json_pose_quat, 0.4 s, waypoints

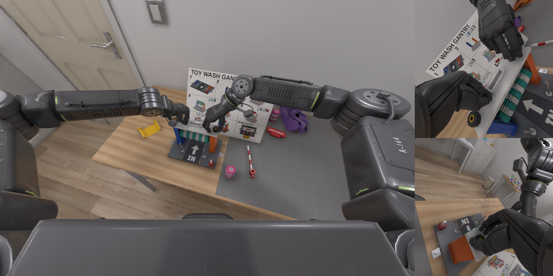R 463 -29 172, 0 0 -100, -23 97 0, 22, tips 26 25 103, 19 60 105, 5 60 106, -8 34 55, -18 33 50. L 499 98 168, 2 0 -100, -78 62 -1, 0, tips 12 -39 103, 20 -39 104, 5 -42 104, -8 -36 47, -18 -35 43. Base. Head 0 56. Camera 115 -4 623, 56 1 -83, 1 -100 0
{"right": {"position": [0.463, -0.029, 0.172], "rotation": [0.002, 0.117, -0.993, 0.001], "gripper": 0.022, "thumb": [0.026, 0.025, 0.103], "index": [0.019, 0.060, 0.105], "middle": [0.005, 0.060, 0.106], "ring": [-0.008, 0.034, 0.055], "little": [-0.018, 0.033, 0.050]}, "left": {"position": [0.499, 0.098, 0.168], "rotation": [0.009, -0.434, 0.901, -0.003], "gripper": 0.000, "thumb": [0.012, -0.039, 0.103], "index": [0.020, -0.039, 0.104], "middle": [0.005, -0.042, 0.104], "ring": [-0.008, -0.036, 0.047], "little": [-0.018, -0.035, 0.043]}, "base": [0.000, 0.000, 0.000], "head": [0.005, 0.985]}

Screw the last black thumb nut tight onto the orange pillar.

{"right": {"position": [0.466, -0.039, 0.170], "rotation": [0.000, 0.120, -0.993, 0.000], "gripper": 0.000, "thumb": [0.000, 0.042, 0.095], "index": [0.019, 0.059, 0.105], "middle": [0.005, 0.060, 0.105], "ring": [-0.009, 0.034, 0.055], "little": [-0.018, 0.033, 0.049]}, "left": {"position": [0.500, 0.101, 0.150], "rotation": [0.003, -0.434, 0.901, 0.003], "thumb": [0.014, -0.048, 0.100], "index": [0.019, -0.038, 0.103], "middle": [0.005, -0.037, 0.103], "ring": [-0.008, -0.036, 0.046], "little": [-0.018, -0.034, 0.043]}}
